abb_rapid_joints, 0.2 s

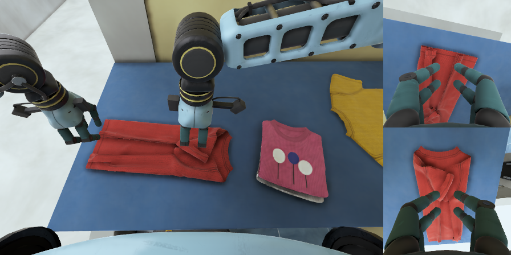R joints 123 20 -105 116 117 -75 -87, 336 -7 132, 0 0 -100, -100 9 0, 24, tips 18 -20 131, 19 20 131, -19 20 131, -19 -20 131. L joints 120 80 -112 134 -85 89 63, 367 278 101, 9 0 -100, 98 17 9, 25, tips 19 20 131, 19 -21 131, -19 -20 131, -19 20 131. Torso joints 590. Base. Head 0 56. Camera 124 1 478, 56 0 -83, 0 -100 0
T_ROB_R: MoveAbsJ [122.7,20.4,-104.7,115.8,117.1,-75.3,-86.6], vmax, fine, tool0;
T_ROB_R: g_MoveTo 24.3;
T_ROB_R: Set_thumb [18.3,-20.5,131.4];
T_ROB_R: Set_index [18.6,20.0,131.0];
T_ROB_R: Set_middle [-18.6,20.5,131.1];
T_ROB_R: Set_ring [-18.6,-20.3,131.1];
T_ROB_L: MoveAbsJ [119.6,80.0,-111.5,133.8,-85.5,89.2,62.7], vmax, fine, tool0;
T_ROB_L: g_MoveTo 24.7;
T_ROB_L: Set_thumb [18.7,20.2,131.2];
T_ROB_L: Set_index [18.6,-20.7,131.3];
T_ROB_L: Set_middle [-18.6,-20.4,131.0];
T_ROB_L: Set_ring [-18.6,20.4,130.8];
Set_torso [590.2];
Set_base [0.0,0.0,0.0];
Set_head [0.0,56.1];

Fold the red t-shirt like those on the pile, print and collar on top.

T_ROB_R: MoveAbsJ [122.7,20.3,-104.7,115.9,117.1,-75.2,-86.5], vmax, fine, tool0;
T_ROB_R: g_MoveTo 24.5;
T_ROB_R: Set_thumb [18.3,-21.0,131.5];
T_ROB_R: Set_index [18.6,20.0,130.7];
T_ROB_R: Set_middle [-18.6,20.1,131.0];
T_ROB_R: Set_ring [-18.6,-20.0,131.0];
T_ROB_L: MoveAbsJ [119.6,80.0,-111.6,133.8,-85.5,89.2,62.6], vmax, fine, tool0;
T_ROB_L: g_MoveTo 24.6;
T_ROB_L: Set_thumb [18.7,20.8,131.3];
T_ROB_L: Set_index [18.6,-20.5,131.4];
T_ROB_L: Set_middle [-18.6,-20.1,130.9];
T_ROB_L: Set_ring [-18.6,21.1,131.2];
Set_base [0.0,0.0,0.1];
